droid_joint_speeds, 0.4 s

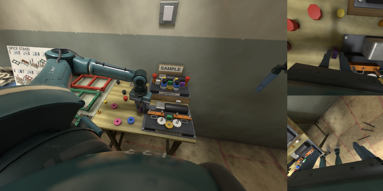R joints 106 31 -88 71 -80 104 -139, 547 -194 263, 0 0 -100, 0 -100 0, 110. L joints 90 64 -106 120 82 -77 73, 377 267 34, 0 0 -100, 28 -96 -1, 28. Torso joints 347. Base. Camera 96 48 479, 59 42 -69, 58 -81 0

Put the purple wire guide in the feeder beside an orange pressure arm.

[0.00, 0.00, 0.00, 0.00, 0.00, 0.00, 0.00, 0.00, -0.01, -0.01, 0.00, 0.00, -0.01, 0.00, 0.01, 0.93, 0.000, 0.000, 0.000, 0.000]
